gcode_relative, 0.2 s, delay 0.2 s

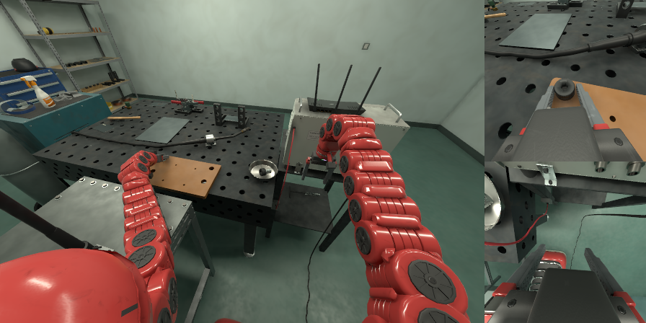R 717 -158 107, 0 0 -100, 0 -100 0, 80. L 745 649 42, 77 28 -57, 34 -94 0, 44. Camera 166 23 631, 73 19 -65, 25 -97 0

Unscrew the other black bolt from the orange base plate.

T1 G91 G1 X-1.8 Y-0.7 Z0.8
T2 G91 G1 X-3.0 Y1.5 Z3.6 A0.2 B-0.4 C12.3 S30.0
